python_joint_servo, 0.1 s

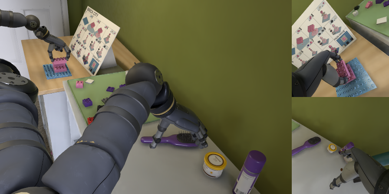R joints 67 109 -56 135 -108 73 -119, 370 -449 1051, 0 0 -100, 88 -48 0, 96, tips 15 -12 123, 21 106 124, 4 106 125, -13 107 122, -28 104 102. L joints 73 81 -88 93 92 -38 -9, 527 456 879, 0 0 -100, -95 31 0, 57, tips 15 -12 125, 24 -84 125, 6 -84 125, -10 -42 56, -22 -42 51. Torso joints 677. Base. Camera -37 -701 1492, 62 56 -56, 71 -70 9
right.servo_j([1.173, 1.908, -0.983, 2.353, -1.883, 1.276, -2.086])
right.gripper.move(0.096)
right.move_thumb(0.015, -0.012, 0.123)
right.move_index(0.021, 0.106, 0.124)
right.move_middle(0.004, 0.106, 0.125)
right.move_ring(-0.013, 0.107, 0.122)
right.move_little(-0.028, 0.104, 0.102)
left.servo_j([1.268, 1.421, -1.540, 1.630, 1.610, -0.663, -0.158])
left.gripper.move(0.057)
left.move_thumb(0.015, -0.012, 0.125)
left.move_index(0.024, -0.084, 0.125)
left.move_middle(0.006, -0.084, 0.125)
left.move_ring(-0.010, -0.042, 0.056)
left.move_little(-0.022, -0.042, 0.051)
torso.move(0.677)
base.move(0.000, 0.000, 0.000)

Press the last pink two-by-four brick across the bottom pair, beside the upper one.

right.servo_j([1.172, 1.907, -0.983, 2.353, -1.883, 1.277, -2.085])
left.servo_j([1.269, 1.422, -1.541, 1.638, 1.590, -0.662, -0.144])
left.gripper.move(0.042)
left.move_thumb(0.018, -0.056, 0.111)
left.move_index(0.022, -0.060, 0.121)
left.move_middle(0.005, -0.062, 0.120)
left.move_little(-0.021, -0.041, 0.051)
